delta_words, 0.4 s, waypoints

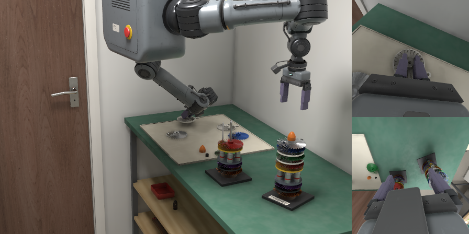R 430 584 1828, 0 100 0, 53 0 -85, 94. L 54 838 2419, -47 64 61, 79 -1 61, 19. Base. Camera 893, 0 33 94, 100 0 0

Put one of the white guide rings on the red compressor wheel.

R right 0 L right 42 up 44 near 12 cw 25 close 19 B500500500
